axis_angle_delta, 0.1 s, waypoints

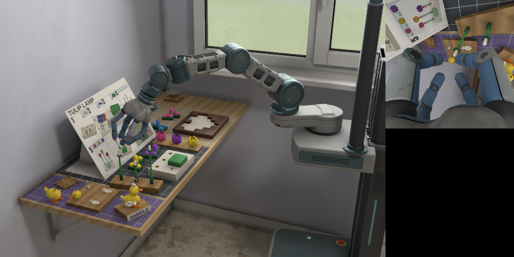R 756 404 195, 47 26 -84, -48 88 0, 36, tips 0 -28 157, 27 0 157, 0 28 158, -27 0 158. Base. Camera 56 1842 967, 26 -87 -42, -96 -28 -2

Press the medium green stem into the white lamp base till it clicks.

position: 0.6 0.5 0.0; rotation: 0.06 -1.00 0.08 0.4; gripper: 3.5; thumb: 0.0 0.0 0.0; index: 0.0 0.0 0.0; middle: 0.0 0.0 0.0; ring: 0.0 0.0 0.0
base: -0.1 0.0 0.0
